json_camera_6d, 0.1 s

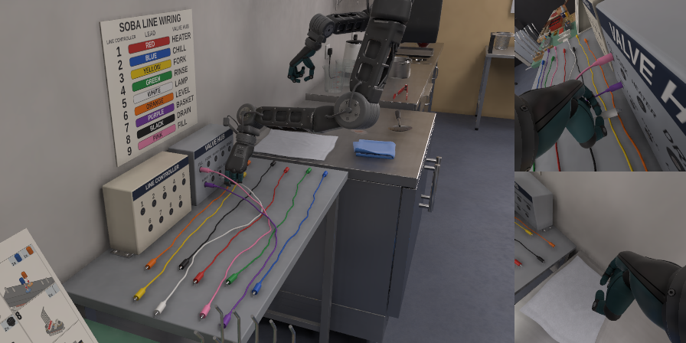R 177 -343 1880, 20 92 33, -95 11 28, 4, tips 17 33 106, 18 61 108, 6 43 74, -10 40 66. L -80 40 1542, -10 81 57, 27 -53 80, 0, tips 17 -37 105, 20 -53 107, 6 -45 63, -10 -42 56. Base. Camera 672, 0 -92 -39
{"right": {"position": [0.177, -0.343, 1.880], "rotation": [-0.227, 0.368, -0.902, -0.953, 0.109, 0.284], "gripper": 0.004, "thumb": [0.017, 0.033, 0.106], "index": [0.018, 0.061, 0.108], "middle": [0.006, 0.043, 0.074], "ring": [-0.010, 0.040, 0.066]}, "left": {"position": [-0.080, 0.040, 1.542], "rotation": [-0.958, -0.238, 0.162, 0.268, -0.531, 0.804], "gripper": 0.000, "thumb": [0.017, -0.037, 0.105], "index": [0.020, -0.053, 0.107], "middle": [0.006, -0.045, 0.063], "ring": [-0.010, -0.042, 0.056]}, "base": [0.000, 0.000, 0.000]}

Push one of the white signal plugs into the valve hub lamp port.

{"right": {"position": [0.177, -0.343, 1.880], "rotation": [-0.227, 0.368, -0.902, -0.953, 0.109, 0.284], "gripper": 0.005, "thumb": [0.017, 0.032, 0.107], "index": [0.017, 0.061, 0.108], "middle": [0.006, 0.044, 0.074], "ring": [-0.010, 0.040, 0.066]}, "left": {"position": [-0.087, 0.042, 1.543], "rotation": [-0.958, -0.238, 0.163, 0.269, -0.531, 0.804], "gripper": 0.000, "thumb": [0.019, -0.048, 0.099], "index": [0.021, -0.042, 0.101], "middle": [0.006, -0.045, 0.063], "ring": [-0.010, -0.041, 0.056]}, "base": [0.000, 0.000, 0.000]}
